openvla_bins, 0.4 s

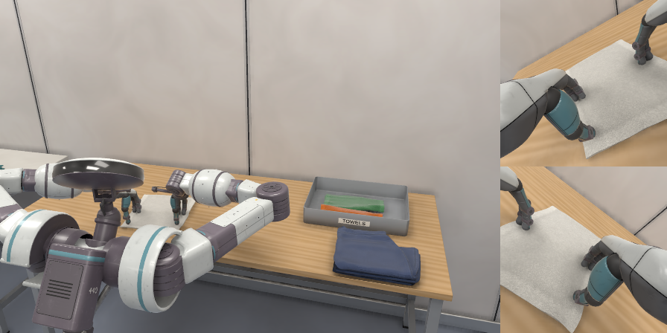R -322 223 1960, -6 92 39, 4 -39 92, 64, tips 21 16 153, 30 100 155, 6 102 154. L -535 219 1981, 12 92 38, -17 40 -90, 77, tips 21 -10 153, 30 -106 155, 6 -111 154. Base. Camera 1799, -2 -92 -40

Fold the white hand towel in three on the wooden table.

128 129 125 128 128 128 155 128 126 128 128 130 128 128 131 128 127 129 125 128 128 128 189 128 132 128 128 125 128 127 125 128 128 128 128
